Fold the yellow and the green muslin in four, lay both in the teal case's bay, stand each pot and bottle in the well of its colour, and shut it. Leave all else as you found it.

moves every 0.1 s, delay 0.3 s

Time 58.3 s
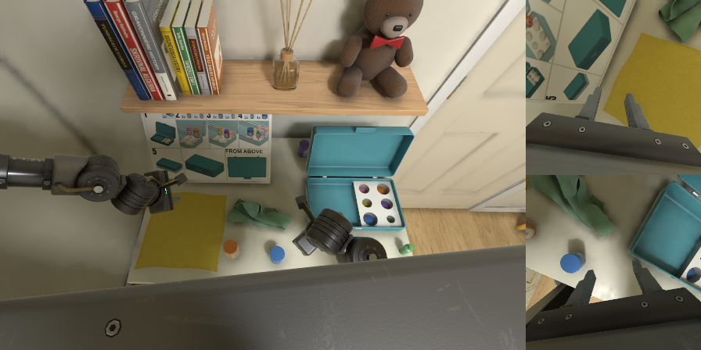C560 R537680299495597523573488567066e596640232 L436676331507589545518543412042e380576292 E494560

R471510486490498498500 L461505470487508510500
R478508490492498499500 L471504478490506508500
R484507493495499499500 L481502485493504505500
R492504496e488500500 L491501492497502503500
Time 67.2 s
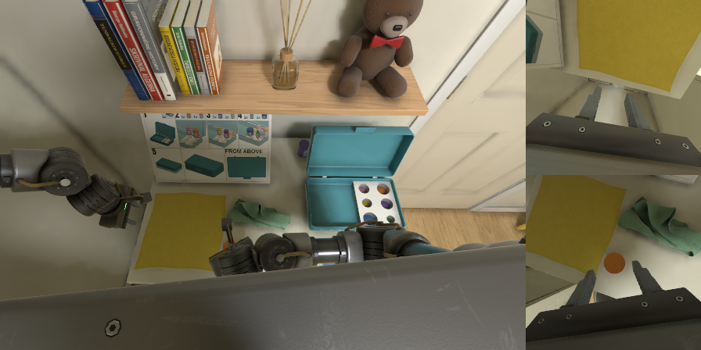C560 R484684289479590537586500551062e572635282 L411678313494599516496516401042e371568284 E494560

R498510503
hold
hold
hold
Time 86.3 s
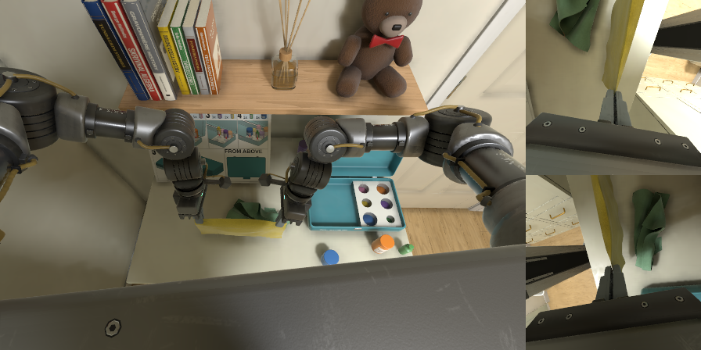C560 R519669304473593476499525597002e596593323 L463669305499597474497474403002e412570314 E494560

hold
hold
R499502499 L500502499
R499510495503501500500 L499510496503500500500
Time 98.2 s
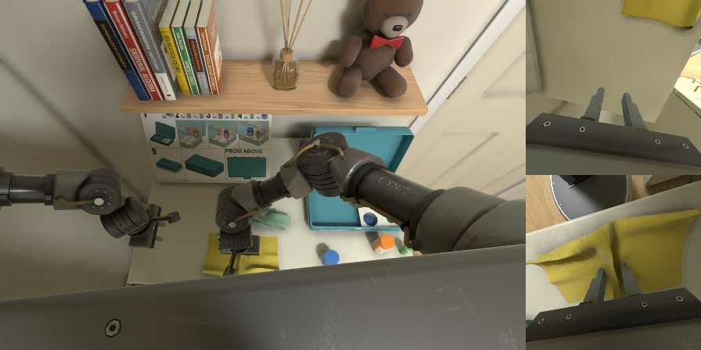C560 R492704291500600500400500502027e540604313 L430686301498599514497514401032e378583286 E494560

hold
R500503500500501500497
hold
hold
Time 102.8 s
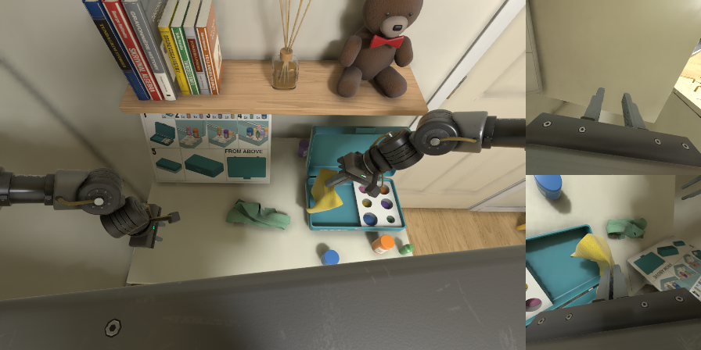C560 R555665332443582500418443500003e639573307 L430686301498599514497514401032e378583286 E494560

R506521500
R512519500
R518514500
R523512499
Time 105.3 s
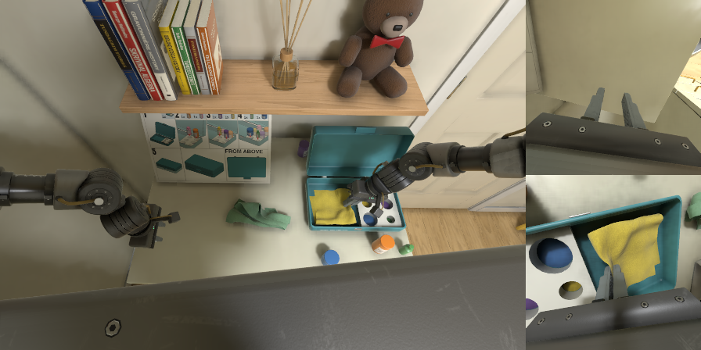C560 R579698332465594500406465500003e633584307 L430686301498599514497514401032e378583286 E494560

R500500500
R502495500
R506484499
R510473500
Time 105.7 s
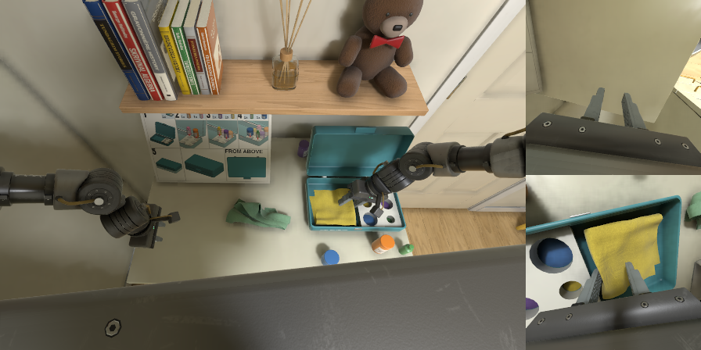C560 R578698332465594500406465500043e633584307 L430686301498599514497514401032e378583286 E494560

R512465500
R512467499
R509474499
R505485500
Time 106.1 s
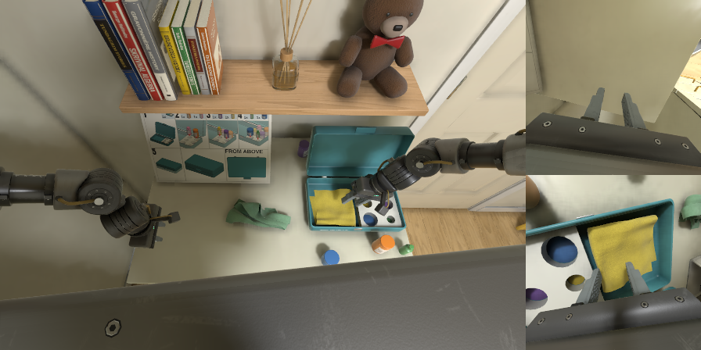C560 R581690332465594500406465500044e639577305 L430686301498599514497514401032e378583286 E494560

R502493501
hold
hold
hold
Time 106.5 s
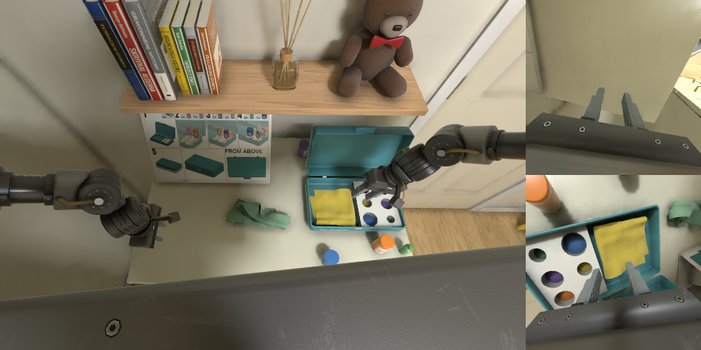C560 R585681332465594500406465500044e643573303 L430686301498599514497514401032e378583286 E494560

R493500499498504499504 L506500502500498499516
R486500500497509498500 L512501503500496497500
R478499500496512497500 L515502505499495496500
R474499500495515497500 L516502505499494496500
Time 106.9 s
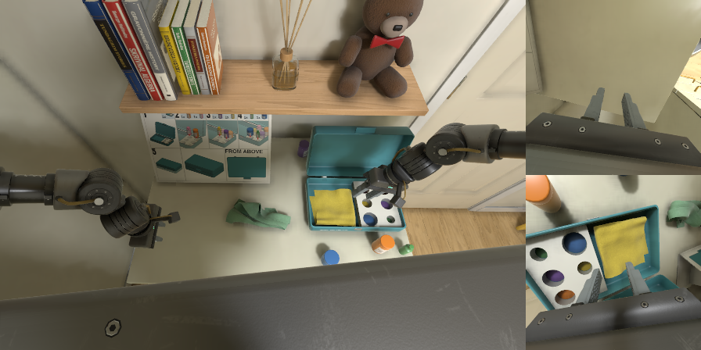C560 R585681332465594500406465500044e642573303 L430686301498599514497514401032e378583287 E494560

R471499500494517497500e482505517 L519502506499493495500
R470499500494517496500 L522502507499492494500
R470499500495517496500 L524502507499492494500
R470499499495517496500 L524502507499492494500
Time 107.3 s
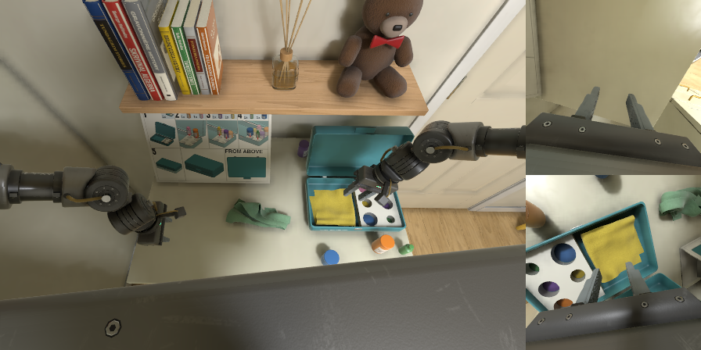C560 R577680332469595500406469517045e639574306 L436686303502599513505513401048e380585288 E494560

R470499499495518496500 L525502508499491493500
R470499500496518496500 L525502508499491493500
R470499499496518497500 L524502507498492494500e510505506
R470499499496518497500 L523502507498492494500e511504507
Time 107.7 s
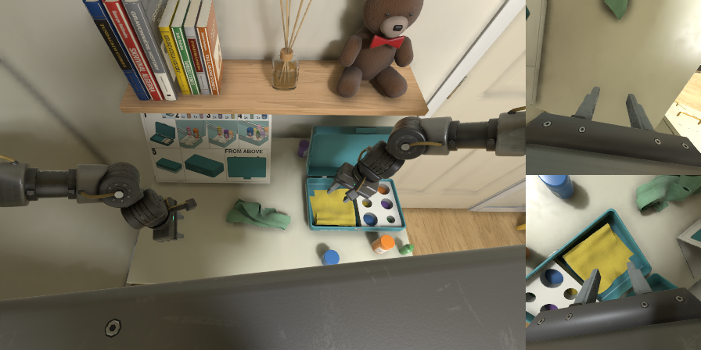C560 R564680332474597500412477542048e630577314 L445687306508599512517511402048e385588290 E494560

R471499500496517496500 L522501508498492494500
R471499500497517496500 L521502507498493495500
R470499500497518496500e468505514 L517501505499494496500
R470499499497518496500e465504514 L514501504499495496500
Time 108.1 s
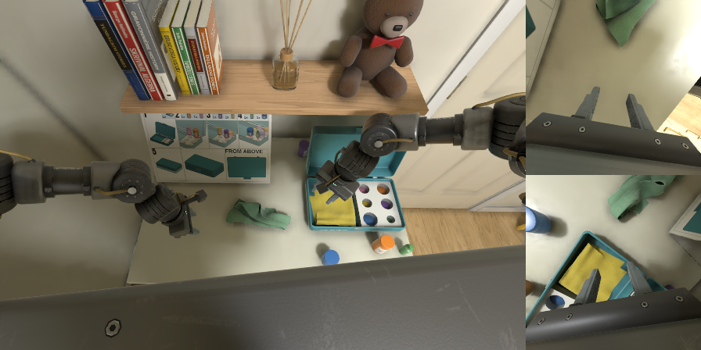C560 R552680331479598500426484565048e618581320 L455688310516598511530506405048e389591292 E494560

R470499499497518496500 L511501503499496497500
R470499499498518496500 L509501502499497497500
R470499499498518497500 L506500502
R470498500498518497500
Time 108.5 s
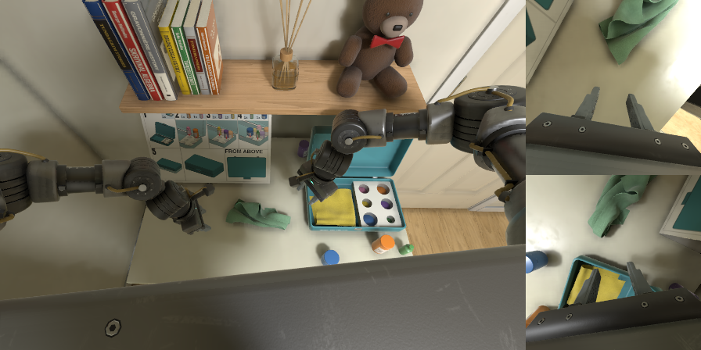C560 R537679331486599500447492584048e601584327 L463689313522597511540501408048e393593294 E494560

R470499500498518496500
R470499500499518496500
R470498499499518496500
R471498499499518496500
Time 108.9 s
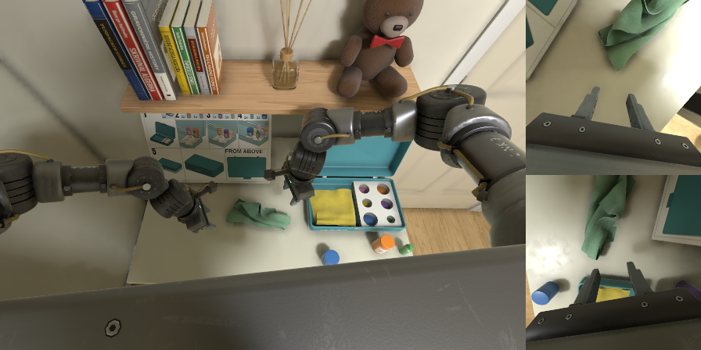C560 R527679331490600500467497594048e589586328 L466689313524596511542500409048e394594294 E494560

R472499499499517497500e463496502
R476499499500515497500e465491503
R481498500500512498500e472490503
R486499500500509498500e479494501
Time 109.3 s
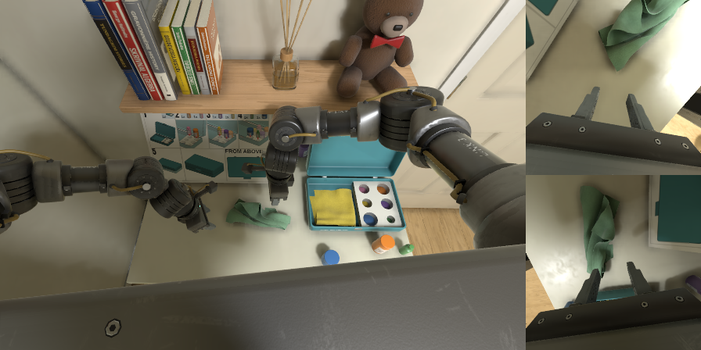C560 R513678330497600500496500600048e569588329 L466689313524596511542500409048e394594294 E494560

R492500500e488497500
R498500500
hold
hold
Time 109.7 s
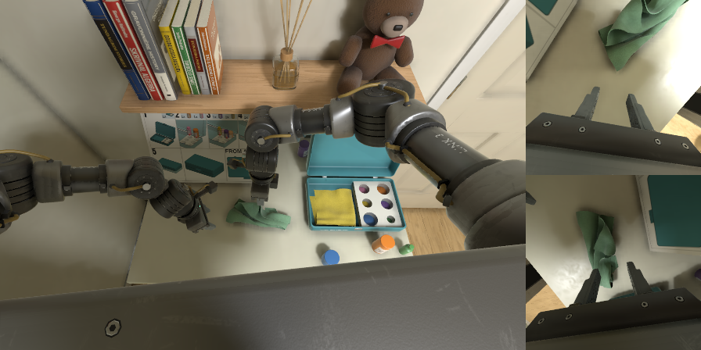C560 R506678330500600500512500599048e561585330 L466689313524596511542500409048e394594294 E494560

R495508499500501500500
R490518498500503500500
R486526497500503500500
R484530498500503500500
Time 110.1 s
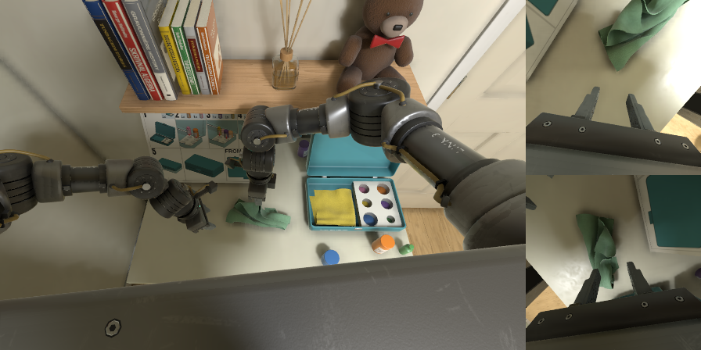C560 R505678330500600500513500599048e560585330 L465689313524596511542500409048e394594294 E494560

R489529499500502500500
R495525499
R499521499
R500516500
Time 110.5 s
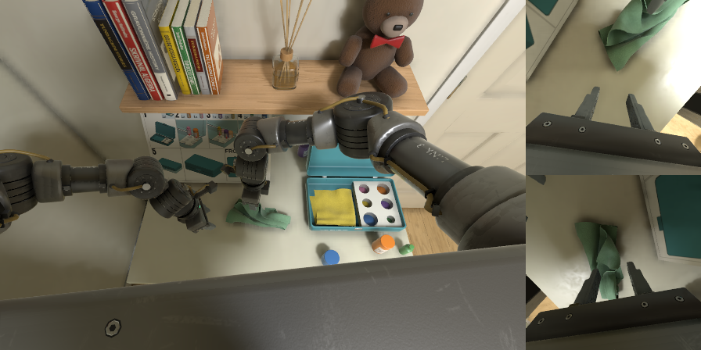C560 R500688329500600500517500599048e553591326 L466689313524596511542500409048e394594294 E494560

R500509500
hold
hold
hold
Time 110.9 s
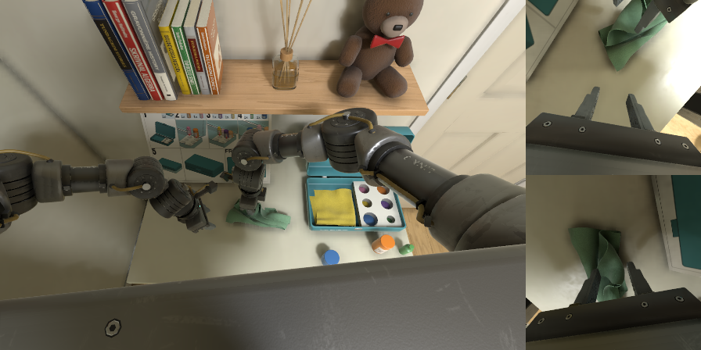C560 R498697329500600500517500598048e550596322 L466689313524596511542500409048e394594294 E494560

R501499500500501500460
R500500500500501500460
R500500500500500500460
R500500500500500500466
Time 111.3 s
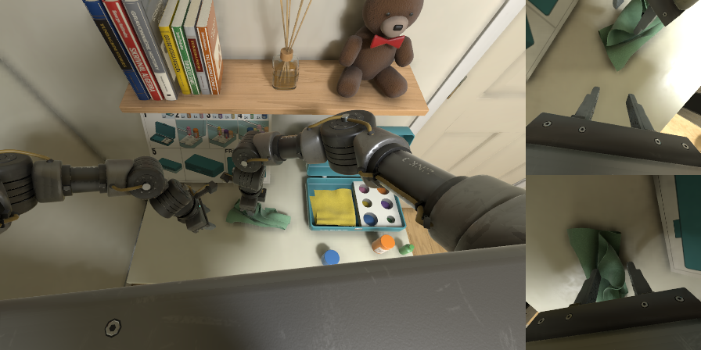C560 R498698329500600500517500598048e550597321 L466689313524596511542500409048e394594294 E494560

hold
hold
hold
hold
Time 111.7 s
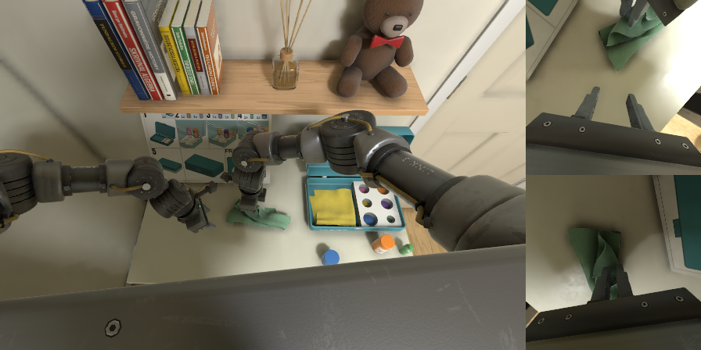C560 R498698329500600500518500598005e550597321 L466689313524596511542500409048e394594294 E494560

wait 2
R503495499501500504500
R507490499502500508500
R512486499502500511500
R513484498502500512500e547493509
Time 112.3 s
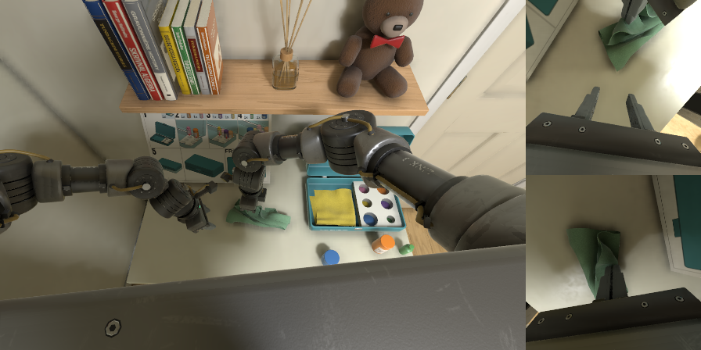C560 R498698329500600500518500598002e550597321 L466689313524596511542500409048e394594294 E494560

R514482498502500513500
R513482497502500513500
R512483498502500512500
R511483498502500512500
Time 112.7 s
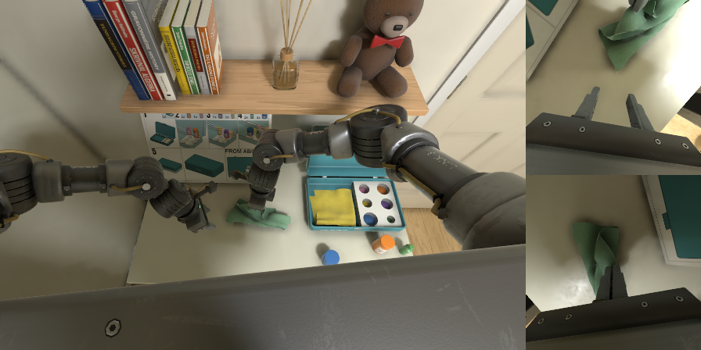C560 R502693328487599503518499598002e566595325 L465689313524596511542500409048e394594294 E494560

R510486499502500510500
R508491499501500507500
R503496499
R500499500500500501500
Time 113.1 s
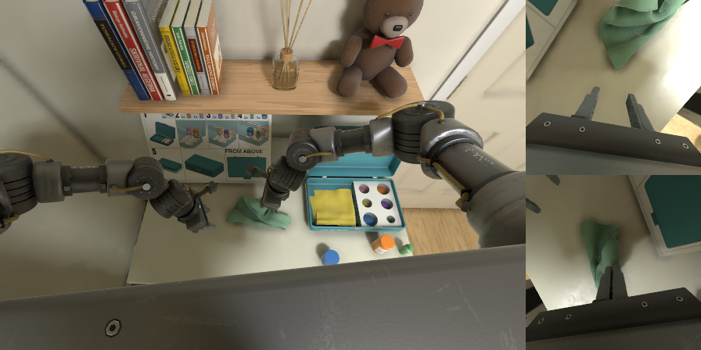C560 R508684328467594506518500598002e590593325 L466689313524596511542500409048e394594294 E494560

R499500500
hold
hold
hold
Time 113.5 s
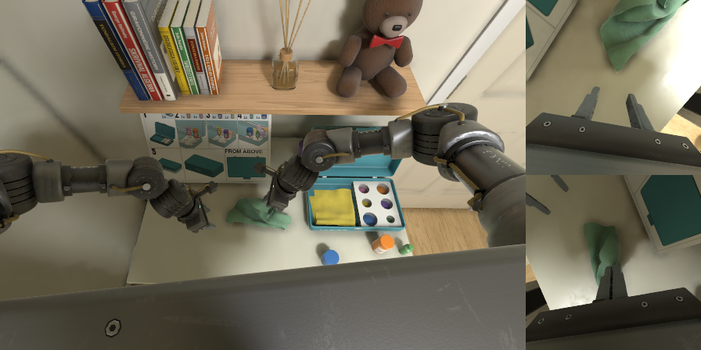C560 R509683328463593507518500598002e593593324 L466689313524596511542500409048e394594294 E494560

hold
L508505503498499503494
L518511507496498507500
L528516511495496511500
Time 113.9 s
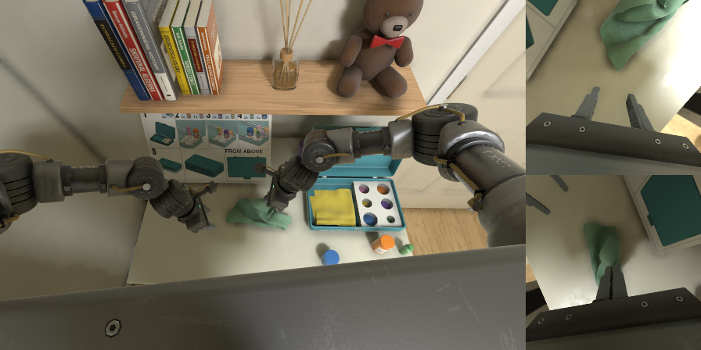C560 R509683328463593507518500598002e593593324 L465689313524596511542500409048e394594294 E494560

L534519514494495513500
L534521513494496512500
L528521510496497511500
L515518505498498507500
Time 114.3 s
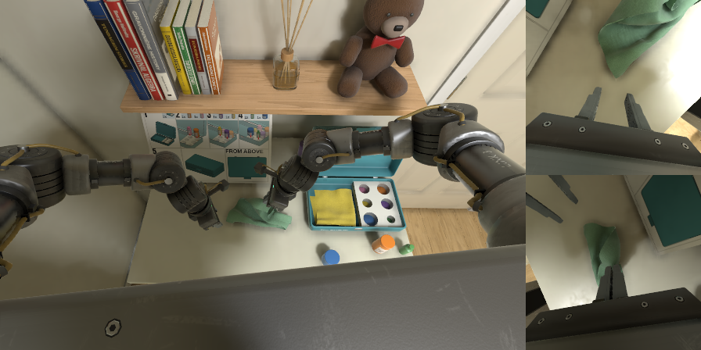C560 R510683328463593507518500598002e593593325 L472693316515599507544499410042e407597300 E494560

L505513501
L499509500
L500507500
L500504500500500500500
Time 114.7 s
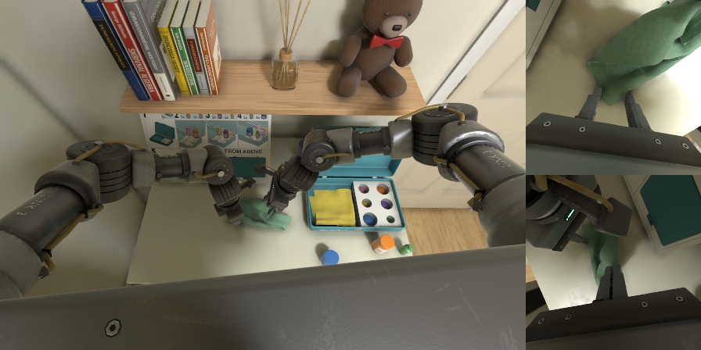C560 R509683327463593507518500598002e592593324 L483702321500600500549500413042e431601305 E494560

hold
hold
hold
L500503500500500500490
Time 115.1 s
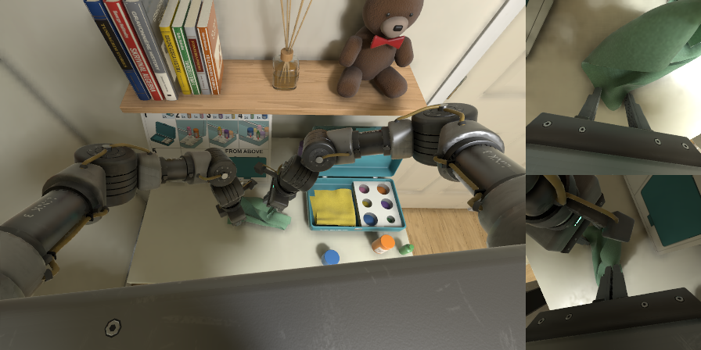C560 R509683328463593507518500598002e593593325 L483704321500600500549500413042e433603305 E494560

L500503500500500500490
L500503500500500500490
L499503499500500500490
L499503499500500500490
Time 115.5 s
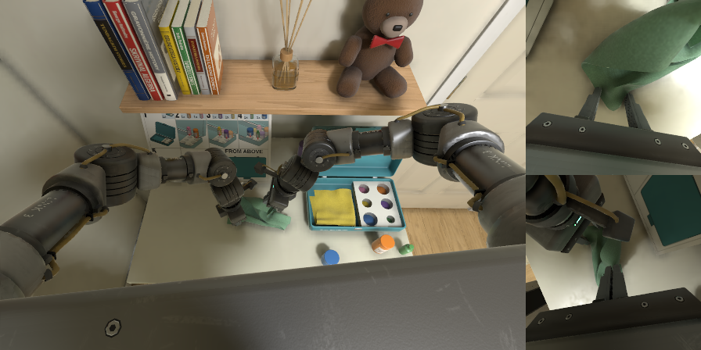C560 R509683328463593507518500598002e593593325 L483704321500600500549500413042e433603305 E494560

L499503499500500500490
L499503499500500500490
L499503499500500500490
L499503500499500500493
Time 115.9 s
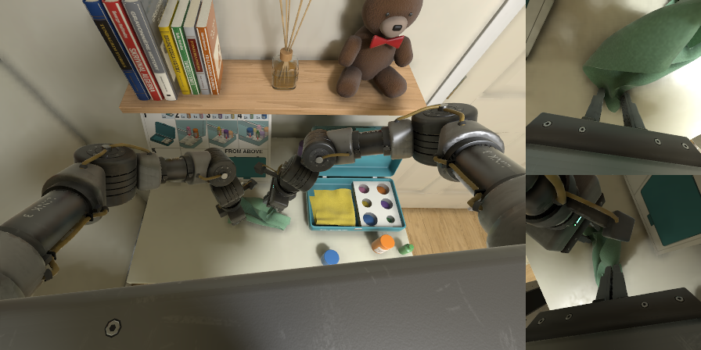C560 R509683328463593507518500598002e592593325 L483704321500600500549500413024e433603305 E494560

L499503500499500500493
hold
L499503499
hold
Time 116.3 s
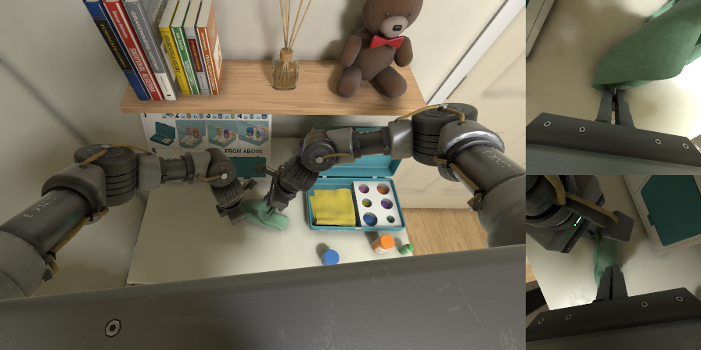C560 R509683328463593507518500598002e593593325 L483704321501600500549500413005e433603305 E494560

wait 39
R502492503503498498500 L498490503502499500500e496492505
R504483506505497495500 L497476507504498500500
R504474509507496493500 L496461512506498500500
R504470510507495492500 L496454513507498500500
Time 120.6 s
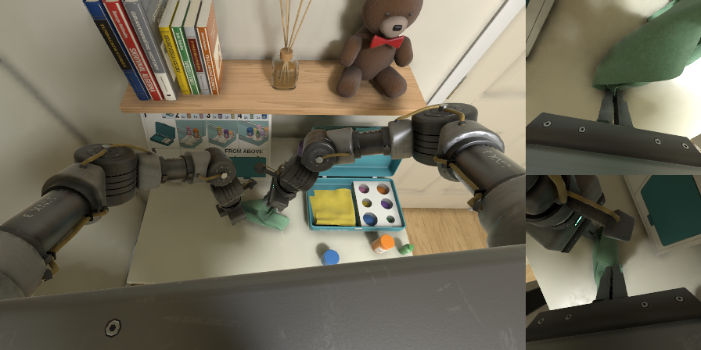C560 R510682328464593508517498599002e592592325 L483703321501600501549501413005e432602305 E494560

R506468512508494491500e485470516 L496451515508498500500
R507469512508494490500e482468516 L495451516508497500500
R508469514508493490500 L496451519508497499500e491464515
R508470515508492490500 L495452521507496499500e494456517
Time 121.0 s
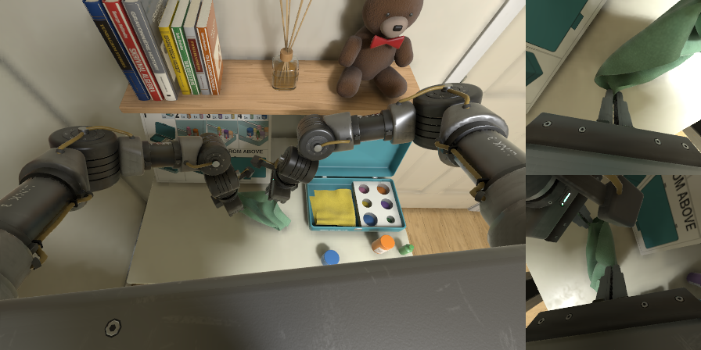C560 R512671331472595514511488599002e590586329 L482687326500600510552508415005e427595308 E494560

R508470517508491490500 L494453522507496499500e496449517
R508470518508491489500 L493454523507496499500e496451513
R510470519507491489500e482460508 L492455525507496499500e496451510
R510471519507490489500e483456507 L492456526507496499500e495458506
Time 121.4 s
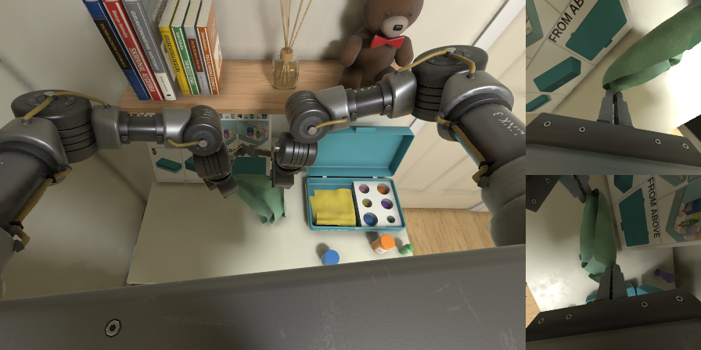C560 R515657338484596525495474596002e582569335 L479664335501597522557518420005e422574316 E494560

R509472520506490489500e483454504 L492457526507496499500e493466503
R509474519505491490500e485460502 L493460524506497499500e494465501
R508479515504493492500e490472500 L494468520505497499500e496466501
R506485511503495494500 L496477514504498499500e498475501
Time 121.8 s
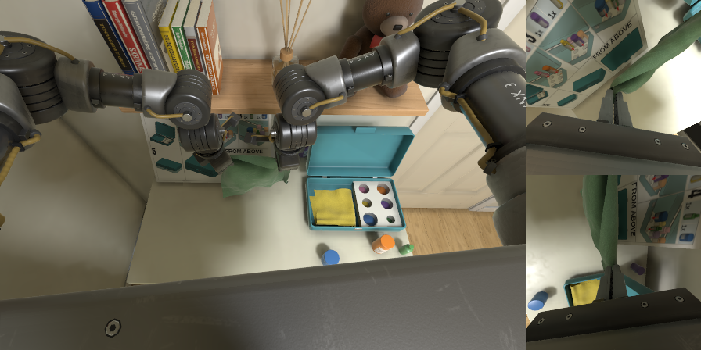C560 R518646346493594532479467592002e577556338 L476648345501595531561525424005e420560319 E494560

R504493505502497496500 L498488507e499489501
hold
hold
R501500500
